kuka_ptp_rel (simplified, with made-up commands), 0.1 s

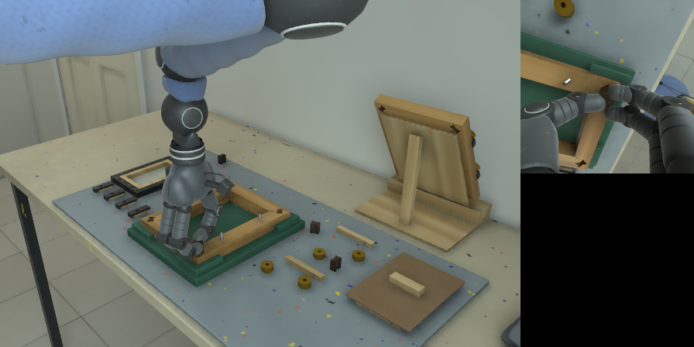R joints 99 44 -118 121 -69 -5 -30, 617 -233 60, -1 -1 -100, -97 -25 2, 0, tips 0 -14 158, 15 10 161, -15 7 158. Torso joints 725. Base. Camera 154 -921 614, 61 66 -44, 73 -68 -1

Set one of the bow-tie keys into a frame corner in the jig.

; hold
